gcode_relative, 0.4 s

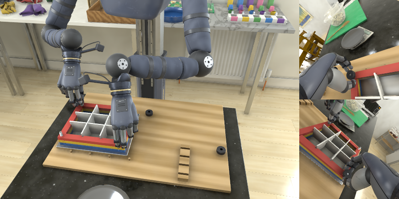R 444 -57 79, -1 1 -100, 94 35 0, 19, tips 17 30 124, 25 63 125, 6 64 125, -10 42 56, -22 42 51. L 559 172 79, 1 -1 -100, -86 -51 0, 29, tips 15 -25 124, 23 -69 126, 6 -69 125, -10 -40 65, -22 -39 58. Base. Camera 994 453 635, -72 -30 -62, -37 93 -2

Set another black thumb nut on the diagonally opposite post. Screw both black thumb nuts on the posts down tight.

T1 G91 G1 X0.7 Y-0.6 Z0.2 A0.3 B-0.3 C-24.6 S4.2
T2 G91 G1 X0.4 Y-0.2 Z0.2
